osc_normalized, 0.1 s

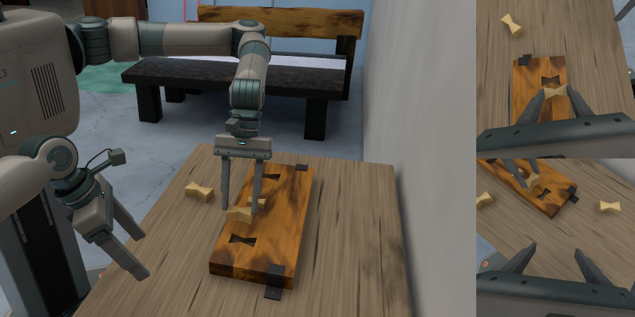R 512 -97 129, 29 31 -91, 73 -68 0, 100. L 586 155 103, 13 -36 -93, -94 -35 0, 59. Base. Camera 986 -483 684, -46 73 -51, 85 52 -2

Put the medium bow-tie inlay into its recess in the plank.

[-0.004, -0.023, -0.001, -0.005, 0.000, -0.017, -0.58, 0.022, -0.026, -0.042, 0.006, 0.002, -0.007, 0.30, 0.000, 0.000, 0.000]
